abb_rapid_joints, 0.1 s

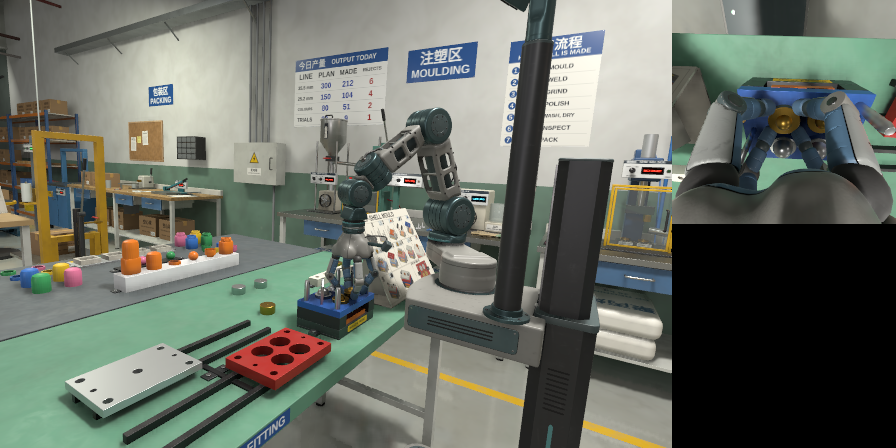R joints 53 -113 15 122 2 45 12, 325 134 889, 0 -4 -100, 69 73 -3, 37, tips 0 -28 156, 28 0 157, 0 28 157, -28 0 158. Torso joints 579. Base. Camera -150 972 1207, 53 -83 -15, -84 -54 5
MoveAbsJ [53.4,-113.0,14.8,122.2,1.7,45.0,11.9], vmax, fine, tool0;
g_MoveTo 37.4;
Set_thumb [0.0,-28.2,156.3];
Set_index [28.1,0.0,156.9];
Set_middle [0.0,28.2,156.9];
Set_ring [-28.2,0.0,157.6];
Set_torso [578.9];
Set_base [0.0,0.0,0.0];

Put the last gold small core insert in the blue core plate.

MoveAbsJ [53.3,-112.9,15.0,122.1,1.7,45.0,11.9], vmax, fine, tool0;
g_MoveTo 39.2;
Set_thumb [0.0,-30.2,156.3];
Set_index [30.1,0.0,156.9];
Set_middle [0.0,30.2,156.9];
Set_ring [-30.2,0.0,157.6];
